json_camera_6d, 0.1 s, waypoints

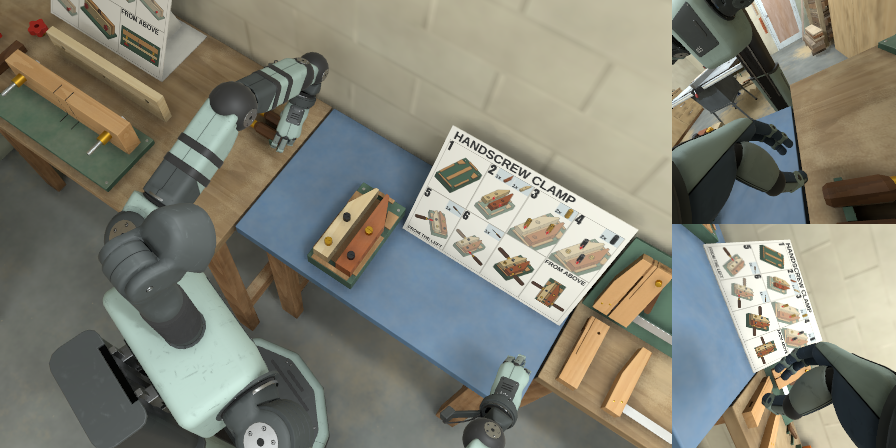R 346 299 1200, 43 17 89, 32 -95 3, 29, tips 12 19 104, 20 60 105, 5 61 105, -8 34 55. L -137 -209 1481, -30 29 91, 21 -91 36, 34, tips 13 -16 105, 20 -62 106, 5 -63 106, -8 -33 55. Base. Camera 2215, 0 -41 -91
{"right": {"position": [0.346, 0.299, 1.200], "rotation": [-0.843, -0.275, 0.462, 0.324, -0.946, 0.027], "gripper": 0.029, "thumb": [0.012, 0.019, 0.104], "index": [0.020, 0.060, 0.105], "middle": [0.005, 0.061, 0.105], "ring": [-0.008, 0.034, 0.055]}, "left": {"position": [-0.137, -0.209, 1.481], "rotation": [-0.930, -0.297, -0.217, 0.206, -0.909, 0.362], "gripper": 0.034, "thumb": [0.013, -0.016, 0.105], "index": [0.020, -0.062, 0.106], "middle": [0.005, -0.063, 0.106], "ring": [-0.008, -0.033, 0.055]}, "base": [0.000, 0.000, 0.000]}

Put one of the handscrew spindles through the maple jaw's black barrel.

{"right": {"position": [0.346, 0.299, 1.200], "rotation": [-0.845, -0.267, 0.464, 0.314, -0.949, 0.026], "gripper": 0.029, "thumb": [0.013, 0.019, 0.104], "index": [0.020, 0.060, 0.105], "middle": [0.005, 0.061, 0.105], "ring": [-0.008, 0.034, 0.056]}, "left": {"position": [-0.177, -0.238, 1.516], "rotation": [-0.795, -0.562, -0.229, 0.472, -0.810, 0.349], "gripper": 0.034, "thumb": [0.013, -0.017, 0.105], "index": [0.020, -0.061, 0.106], "middle": [0.005, -0.062, 0.106], "ring": [-0.008, -0.034, 0.054]}, "base": [0.000, 0.000, -0.001]}
